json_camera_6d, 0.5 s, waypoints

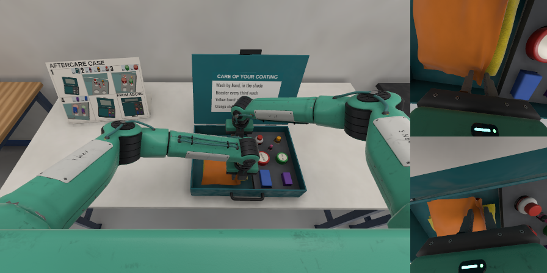R 144 14 893, 1 57 82, 100 1 -2, 25. L 133 165 790, 0 57 82, 100 3 -1, 25. Base. Head 0 54. Camera 786, 0 -58 -82
{"right": {"position": [0.144, 0.014, 0.893], "rotation": [0.023, -0.818, 0.574, 1.000, 0.013, -0.022], "gripper": 0.025}, "left": {"position": [0.133, 0.165, 0.790], "rotation": [0.030, -0.824, 0.566, 1.000, 0.028, -0.013], "gripper": 0.025}, "base": [0.000, 0.000, 0.000], "head": [-0.002, 0.951]}

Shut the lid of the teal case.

{"right": {"position": [0.160, -0.028, 0.837], "rotation": [0.022, -0.819, 0.574, 1.000, 0.017, -0.014], "gripper": 0.035}, "left": {"position": [0.140, 0.124, 0.731], "rotation": [0.029, -0.825, 0.565, 1.000, 0.026, -0.013], "gripper": 0.034}, "base": [0.000, 0.000, 0.000], "head": [-0.002, 0.951]}
